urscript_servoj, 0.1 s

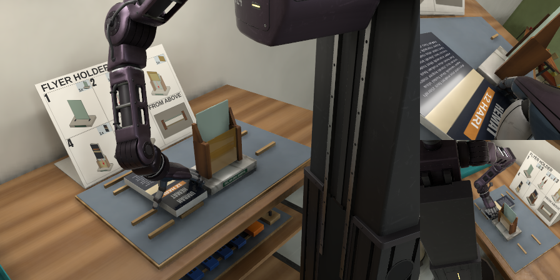R joints 46 38 -119 82 74 -68 -147, 217 -259 32, 0 -3 -100, -90 -43 1, 81, tips 13 -21 97, 18 100 97, 3 101 99, -11 101 96, -24 98 78. Torso joints 925. Base. Camera 359 548 634, -25 -84 -49, -94 33 -8
servoj([0.8080, 0.6670, -2.0779, 1.4347, 1.2934, -1.1782, -2.5595])
rq_move(0)
set_thumb([0.013, -0.021, 0.097])
set_index([0.018, 0.100, 0.097])
set_middle([0.003, 0.101, 0.099])
set_ring([-0.011, 0.101, 0.096])
set_little([-0.024, 0.098, 0.078])
set_torso([0.925])
set_base([0.000, 0.000, 0.0000])

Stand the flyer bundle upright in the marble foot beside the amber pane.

servoj([0.8168, 0.6482, -2.1091, 1.4131, 1.3083, -1.1547, -2.5669])
set_torso([0.924])
set_base([0.000, 0.000, 0.0002])
